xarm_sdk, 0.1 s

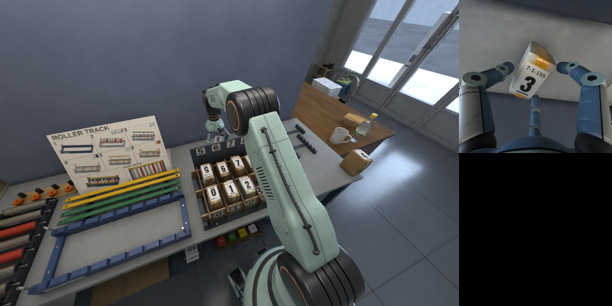R 609 -79 954, -1 0 -100, 52 86 -1, 79, tips 0 -48 147, 41 24 147, -41 24 147. Base. Head -30 47. Camera 41 170 1528, 58 -34 -74, -51 -86 0
arm.set_servo_cartesian([608.9, -79.2, 953.7, -179.5, -0.4, 148.9])
arm.set_gripper_position(471)
arm.move_thumb(0.0, -47.7, 146.8)
arm.move_index(40.7, 23.5, 147.1)
arm.move_middle(-41.0, 23.8, 146.6)
base.move(0.0, 0.0, 0.0)
head.move(-30.4, 47.4)

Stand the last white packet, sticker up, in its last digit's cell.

arm.set_servo_cartesian([609.3, -79.5, 953.5, -179.5, -0.4, 149.0])
arm.set_gripper_position(427)
arm.move_thumb(0.0, -41.7, 146.8)
arm.move_index(35.7, 20.5, 147.1)
arm.move_middle(-36.0, 20.8, 146.6)
head.move(-30.4, 47.3)
